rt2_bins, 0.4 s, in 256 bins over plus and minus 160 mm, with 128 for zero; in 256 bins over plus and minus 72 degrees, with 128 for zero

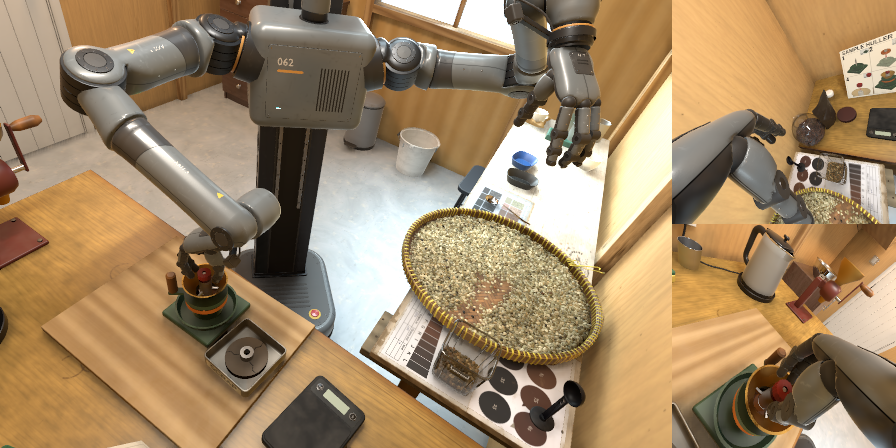R 455 -244 889, 1 1 -100, -43 -90 -1, 35, tips 17 21 124, 26 72 124, 6 73 125, -13 40 66. L 524 306 1281, 0 0 -100, -100 0 0, 96, tips 17 13 122, 29 -106 123, 6 -107 125, -18 -107 121. Base. Camera 1018 -179 1557, -71 25 -66, 19 97 16

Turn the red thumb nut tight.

0 128 130 128 128 128 220 163 128 128 128 128 128 128 128 128 128 128 128 128 128 128 128 128 128 128 0 128 128 128 128 128 128 128 128 128 128 128 128 128 128 128
